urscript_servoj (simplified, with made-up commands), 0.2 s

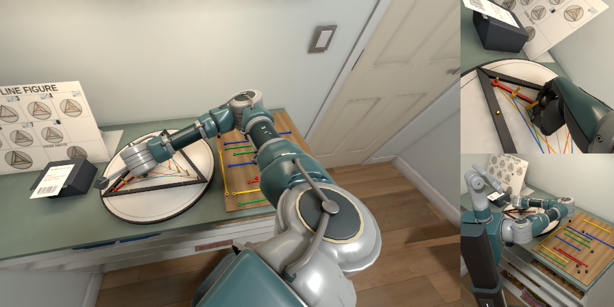R joints 79 38 -96 111 34 -72 84, 568 -40 14, 11 1 -99, 99 2 11, 0, tips 18 37 106, 19 56 108, 6 44 65, -10 40 59, -21 38 54. Torso joints 623. Base. Head -45 51. Camera 107 -56 518, 44 -44 -78, -71 -71 0
servoj([1.3800, 0.6546, -1.6695, 1.9299, 0.5861, -1.2582, 1.4642])
rq_move(255)
set_thumb([0.018, 0.037, 0.106])
set_index([0.019, 0.056, 0.108])
set_middle([0.006, 0.044, 0.065])
set_ring([-0.010, 0.040, 0.059])
set_little([-0.021, 0.038, 0.054])
set_torso([0.623])
set_base([0.000, 0.000, 0.0000])
set_head([-0.7843, 0.8917])

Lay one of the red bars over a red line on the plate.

servoj([1.3794, 0.6549, -1.6696, 1.9298, 0.5854, -1.2568, 1.4641])
rq_move(248)
set_thumb([0.017, 0.033, 0.106])
set_index([0.018, 0.061, 0.108])
set_middle([0.006, 0.044, 0.066])
set_ring([-0.010, 0.040, 0.058])
set_little([-0.020, 0.038, 0.055])
set_head([-0.7820, 0.8911])
